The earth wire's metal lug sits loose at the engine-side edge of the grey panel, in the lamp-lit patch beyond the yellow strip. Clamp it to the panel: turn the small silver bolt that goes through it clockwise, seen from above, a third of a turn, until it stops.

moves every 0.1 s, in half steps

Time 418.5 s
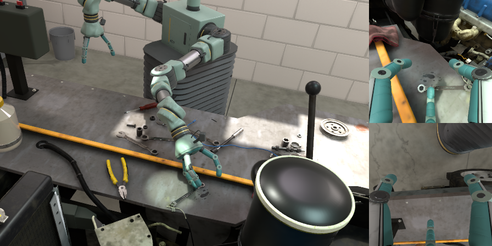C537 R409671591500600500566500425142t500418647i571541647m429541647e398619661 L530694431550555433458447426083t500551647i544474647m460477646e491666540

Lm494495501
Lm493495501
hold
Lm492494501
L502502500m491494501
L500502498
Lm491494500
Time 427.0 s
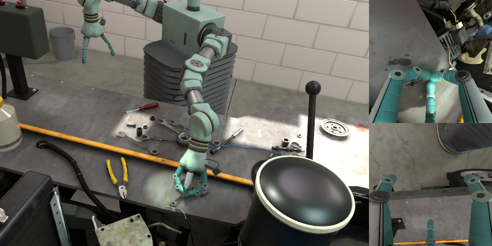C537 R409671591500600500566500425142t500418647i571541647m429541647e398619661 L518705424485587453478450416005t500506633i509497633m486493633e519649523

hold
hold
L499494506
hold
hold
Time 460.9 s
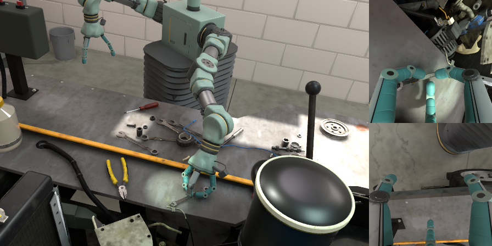C537 R409671591500600500566500425142t500418647i571541647m429541647e398619661 L522703423474584453462446425021t500518633i516490633m484491633e527646520

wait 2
Li500501500
hold
L501488506t500508500i507496500m493496500
L503478506t500515502i514492503m486492503
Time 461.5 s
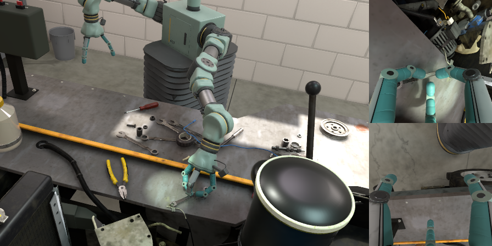C537 R409671591500600500566500425142t500418647i571541647m429541647e398619661 L521703423474584453462446425023t500519633i517491633m483490633e526645521

L503470508497498496500t500518508i521488513m479488513
L503468510495496491500t500525513i523487513m477487513
L503470510492492485500
L503474510489490479500
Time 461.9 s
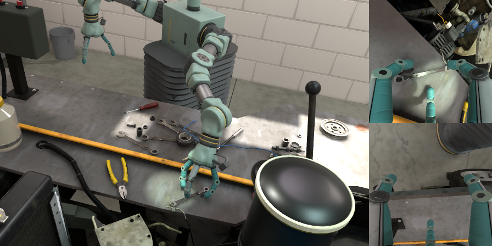C537 R409671591500600500566500425142t500418647i571541647m429541647e398619661 L522698424480584450461446425081t500548646i542476646m458476646e522642522

L505474509487488476500t500506502
L506476511484488474500t500502500e435490527
L508476511484488474500e437496530
L508478511484486474500
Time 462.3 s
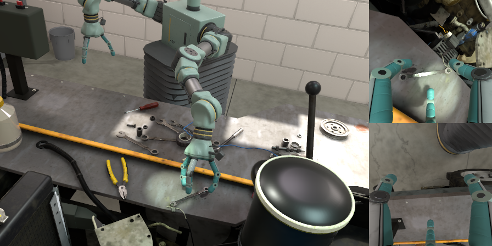C537 R409671591500600500566500425142t500418647i571541647m429541647e398619660 L523695424493582443459446427085t500551647i544475647m456475646e511639527

L508480511484486474500
L508480511484486474500
L510480511484488474500
L510482511484488474500
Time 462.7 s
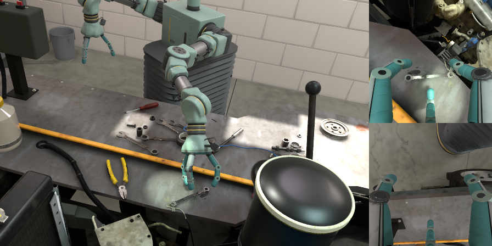C537 R409671591500600500566500425142t500418647i571541647m429541647e398619660 L525692425509576436456446428085t500551647i544475647m456475646e502642531

L512484513484488474500
L512484513484488474500
L512488515484488474500
L514488514484486474500
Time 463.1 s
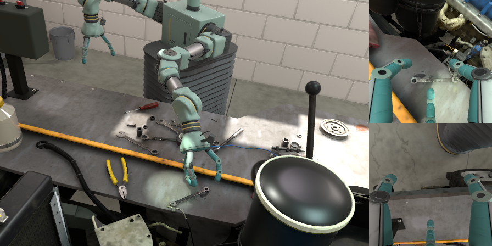C537 R409671591500600500566500425142t500418647i571541647m429541647e398619660 L528690427526567431453446430085t500551647i544475647m456475646e495647536

L512494517484486474500
L511498519484486474500
L510506515487490480500
L508516511492494487500
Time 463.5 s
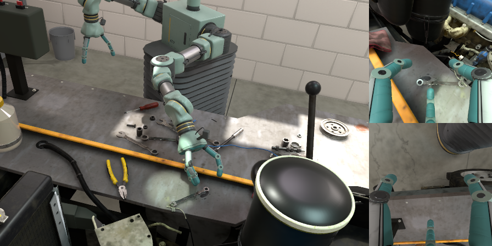C537 R409671591500600500566500425142t500418647i571541647m429541647e398619660 L530690429540557428450447431085t500551647i544475647m456475646e490656540

L509520505
L508520503
L508512501
hold
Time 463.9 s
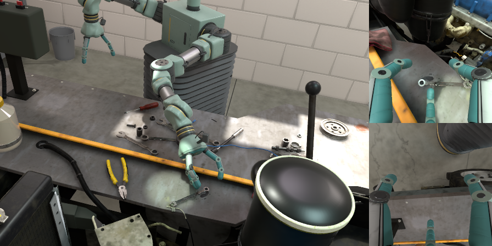C537 R409671591500600500566500425142t500418647i571541647m429541647e398619660 L531693429541556428450448431085t500551647i544475647m456475646e490660540

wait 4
L502496502
hold
hold
hold
L508498501
L514498498
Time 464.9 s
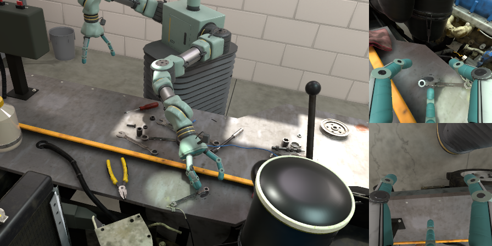C537 R409671591500600500566500425142t500418647i571541647m429541647e398619660 L531694429541556428450448431085t500551647i544475647m456475646e490660540

L516498496500504500500
L513496492498508500500
L511496490498512500500
L509496489496514499500
